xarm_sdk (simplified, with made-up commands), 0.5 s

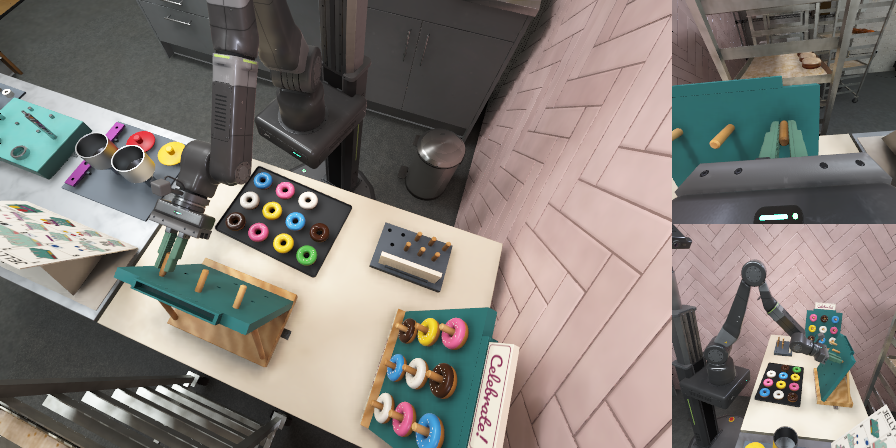R 651 155 261, 91 25 -34, 27 -96 0, 12. Base. Camera 597 552 888, -32 -26 -91, -60 80 -1
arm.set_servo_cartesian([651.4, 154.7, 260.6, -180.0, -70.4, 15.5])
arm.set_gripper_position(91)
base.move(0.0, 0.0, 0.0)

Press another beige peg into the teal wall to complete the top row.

arm.set_servo_cartesian([656.7, 155.8, 258.9, -180.0, -70.4, 15.4])
arm.set_gripper_position(0)
base.move(-0.1, 0.0, 0.0)
